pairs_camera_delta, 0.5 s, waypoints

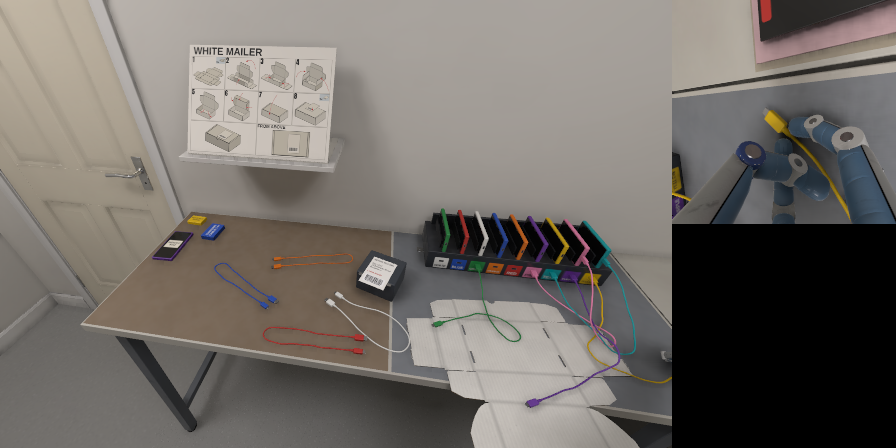R 850 334 733, 42 44 79, -61 78 -11, 22, tips 0 28 102, 13 6 146, -12 7 146. Base. Camera 721, 0 -80 -60

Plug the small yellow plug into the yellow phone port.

position x=+4 y=-2 z=+1 rotation rx=+0.0 ry=+0.0 rz=-0.1 grip=+8 thumb thumb_x=+0 thumb_y=+0 thumb_z=-2 index index_x=+2 index_y=+6 index_z=+2 middle middle_x=-4 middle_y=+6 middle_z=+2 | base forward=+0 left=+0 turn_left=+0.0
